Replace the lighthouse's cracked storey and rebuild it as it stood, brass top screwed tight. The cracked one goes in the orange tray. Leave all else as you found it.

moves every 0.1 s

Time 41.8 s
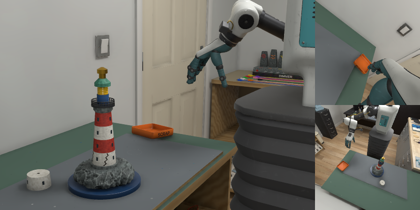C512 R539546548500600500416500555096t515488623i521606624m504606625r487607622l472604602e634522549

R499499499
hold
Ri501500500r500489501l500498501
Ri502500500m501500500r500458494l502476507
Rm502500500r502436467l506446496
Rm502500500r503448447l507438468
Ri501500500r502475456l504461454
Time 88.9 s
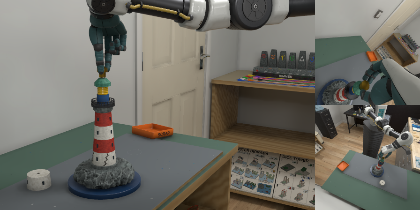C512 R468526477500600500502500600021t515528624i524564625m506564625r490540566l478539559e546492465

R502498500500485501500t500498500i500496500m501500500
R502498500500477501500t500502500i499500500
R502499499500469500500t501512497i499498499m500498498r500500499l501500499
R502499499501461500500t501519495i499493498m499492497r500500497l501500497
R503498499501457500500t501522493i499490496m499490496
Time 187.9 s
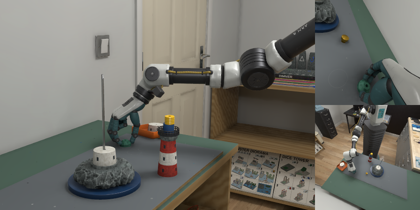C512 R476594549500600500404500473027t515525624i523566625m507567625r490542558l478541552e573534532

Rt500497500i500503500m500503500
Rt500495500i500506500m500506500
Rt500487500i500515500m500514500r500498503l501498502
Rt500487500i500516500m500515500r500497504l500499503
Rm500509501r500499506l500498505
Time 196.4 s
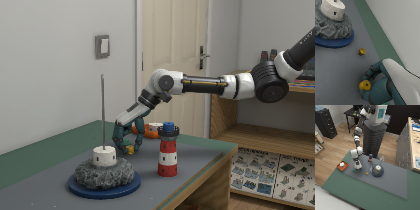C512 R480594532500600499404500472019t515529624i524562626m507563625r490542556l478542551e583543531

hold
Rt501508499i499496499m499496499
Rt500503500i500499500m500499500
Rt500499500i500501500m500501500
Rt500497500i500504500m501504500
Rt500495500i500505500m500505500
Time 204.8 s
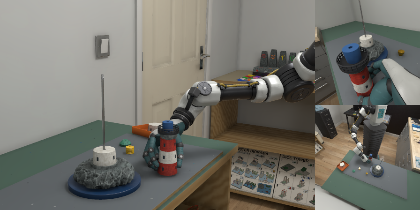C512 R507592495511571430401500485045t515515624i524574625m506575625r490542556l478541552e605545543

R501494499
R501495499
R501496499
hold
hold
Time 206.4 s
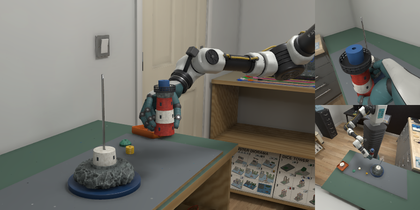C512 R504562494510571430401500486044t515515624i524573625m506575625r490542556l478541552e601530556

R488452494500501500500
R487453493
R484454492499501500500
R481455491
R478459489500501500500
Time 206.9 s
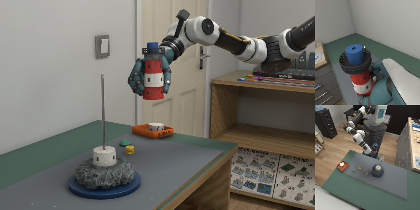C512 R497539491509571430401500488044t515515624i524573625m506575625r490542556l478541552e591526554

R474460487
R470465486500502501500
R466470485
R465478484
R465484484501501500500
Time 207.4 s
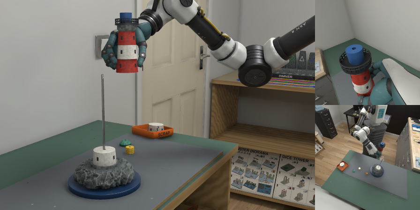C512 R480523484507571429401499489044t515515624i524573625m506575625r490542556l478541552e570532531

R469492486
R476497488
R485501492
R492501496
R497500498
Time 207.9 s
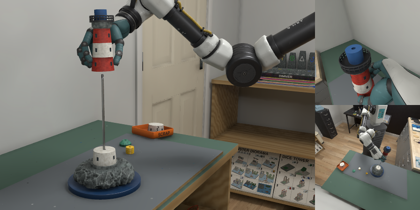C512 R468522479507571430400500490044t515515624i524573625m506575625r490542556l478541552e560529516

hold
hold
hold
hold
hold
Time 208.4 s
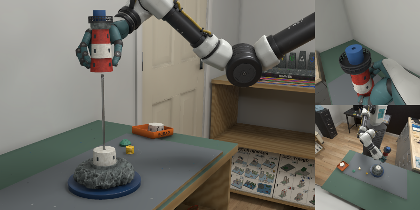C512 R468523479506571430400499490044t515515624i524573625m506575625r490542556l478541552e560529516

R503497499
hold
R502497500
hold
hold
R501497502501500500500
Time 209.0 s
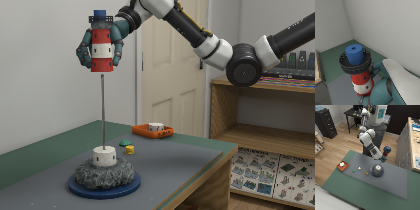C512 R468523479506571430400500490044t515515624i524573625m506575625r490542556l478541552e560529516

R500497504502500501500t502513498i498494499r499501499l500501499
R498496508503500502500
R498496510504500502500
R497496512504500502500
R498497511504500502500
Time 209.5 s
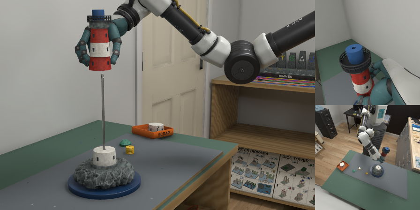C512 R466522484504575434401497490044t515515624i523574625m506574625r489543555l478542551e559527517

R498499509504500502500
R499502507503501501500
R500506504502500501500
R501509501
R502511499
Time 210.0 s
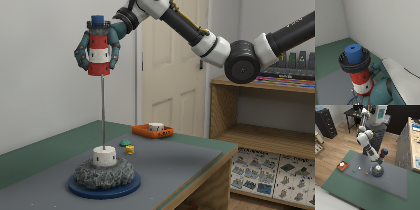C512 R465526487503578437401496490044t515515624i523574625m506574625r489543555l478542551e559527518

R502512498
R502511498
R502511498
R502511498
R502511498
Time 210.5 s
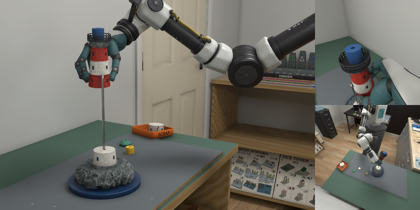C512 R465533486503578437401496490044t515515624i523574625m506574625r489543555l478542551e562530518

R502509499
R502506499t500513498i500494499
hold
hold
hold
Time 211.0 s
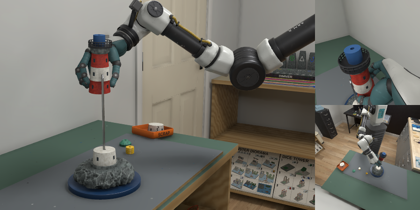C512 R465536486503578437401496490044t514515624i524573625m506574625r489543555l478542551e563532518

hold
R502497498
hold
R502498498
R502498498
hold
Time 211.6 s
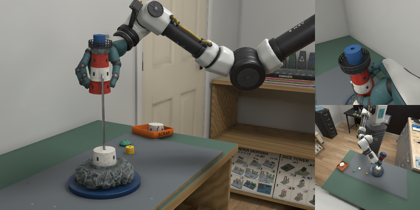C512 R465536486503578437401496490044t514515624i524573625m506574625r489543555l478542551e563532518

R502497498
hold
hold
hold
R502498498
hold
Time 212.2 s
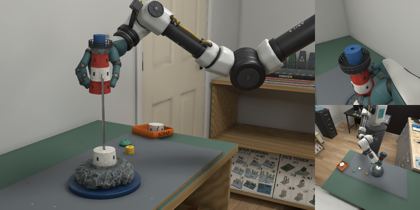C512 R465536485503578437401496490044t514515624i524573625m506574625r489543555l478542551e563532518

hold
R502497499
R502497498t502513498
hold
hold
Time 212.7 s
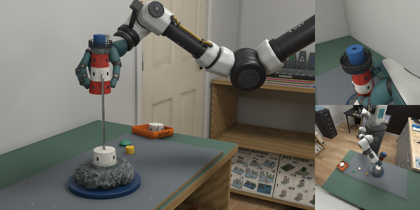C512 R465536485503578437401496490044t514515624i524573625m506574625r489543555l478542551e563532517

R502497499
hold
R502497498
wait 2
R502498499
R502498498
hold
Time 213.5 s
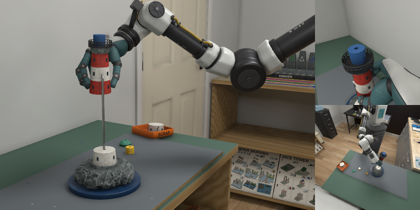C512 R466536484503578437401496490044t514515624i524573625m506574625r489543555l478542551e563532517

hold
hold
R501497501
R501497503
R500495503
R501492502499500500500
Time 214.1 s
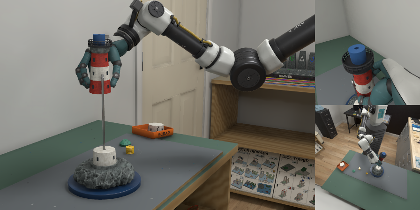C512 R465536485503578437401496490044t514515624i524573625m506574625r489543555l478542551e563532518

R501488500
R502486500499500500500
R501485499498500500500
R501485499
R501485500499500499500
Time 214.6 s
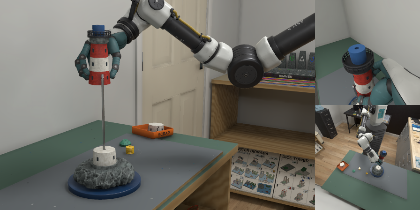C512 R465530485503576435401496490044t514515624i524573625m506574625r489543555l478542551e561530518

R502484500499500499500
R502485500498500499500
R502485500
R502486499499500500500
R502487498499500500500
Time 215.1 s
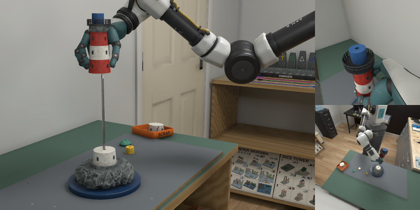C512 R465523486504575434401497490044t514515624i524573625m506574625r489543555l478542551e559527519

R503491495
R504494492499500500500
R505497490
R505498489
R506498488
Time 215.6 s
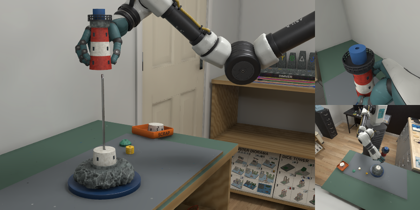C512 R467522482504574433400497490044t514515624i524573625m506574625r489543555l478542551e559528517

R506498488
R505499490
R504498493t503514498
R503498496
hold
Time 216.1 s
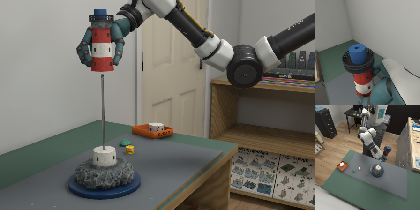C512 R468522478504574433400497490044t515515624i524573625m506574625r489543555l478542551e560530515

hold
R501498499501500501500t501513498
R501499499
R501499499501500501500
R502500500501500501500
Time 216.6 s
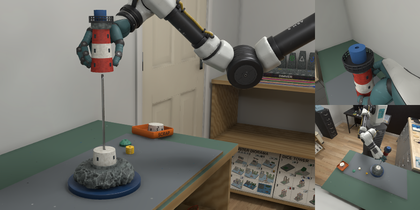C512 R468522478504574433401496490044t515515624i524573625m506574625r489543555l478542551e560530515

R502501500
R502501500
R501500499t500513498
R501500499
R501501499
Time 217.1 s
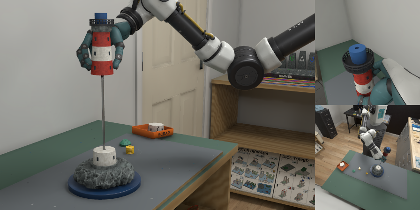C512 R468524478503575434401496490044t515515624i524573625m506574625r489543555l478542551e561531515

R502502499
R502502499
R502502499
hold
hold
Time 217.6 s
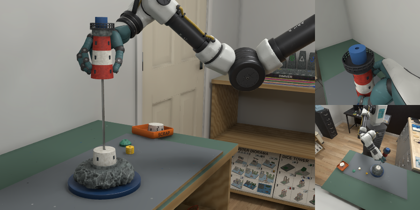C512 R468526478503575434401496490044t514515624i524573625m506574625r489543555l478542551e561532515

hold
R502501499
R502504499501500500500
R502508499
R501509499
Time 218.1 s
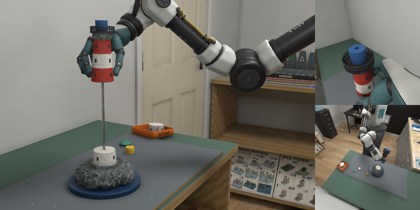C512 R468529478503575434401496490044t514515624i524573625m506574625r489543555l478542551e562533515

R501511500
R502511500
R502511500
R502511499
R501511499
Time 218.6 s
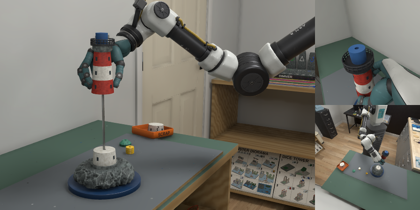C512 R468536478503575434401496490044t514515624i524573625m506574625r489543555l478542551e564535515

R502511499
R502511499
R502511499
R501511499
R501511499
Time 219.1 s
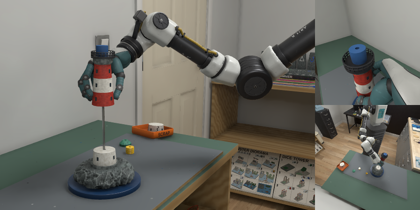C512 R468543478503575434401496490044t514515624i524573625m506574625r489543555l478542551e566537515

R502509499
R502507499
R501504499
R501502499
R502500499
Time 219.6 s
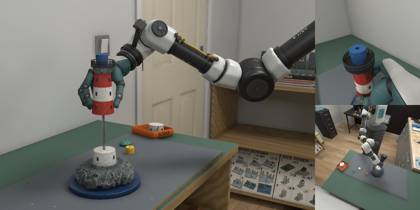C512 R468547478503575434401496490044t514515624i524573625m506574625r489543555l478542551e567539514

R503499499
hold
hold
R501498500
R500498501499500499500
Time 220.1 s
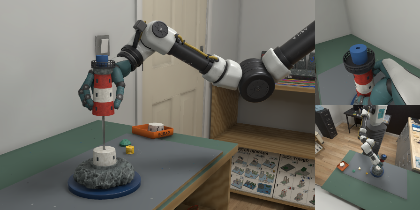C512 R468548478503575434401496490044t514515624i524573625m506574625r489543555l478542551e568539514

hold
hold
R501498499
R501499499
R501500499
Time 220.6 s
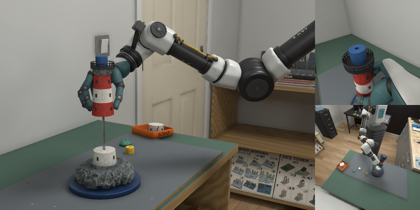C512 R468548478504575434401497490044t514515624i524573625m506574625r489543555l478542551e567539514

hold
R502499500
hold
R501499500
R501499499t502513499i499494499
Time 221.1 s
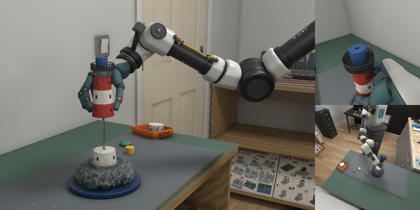C512 R468549478504575434401497490044t514515624i524573625m506574625r489543555l478542551e568539514

hold
hold
hold
R502499499
R503501498501500500500
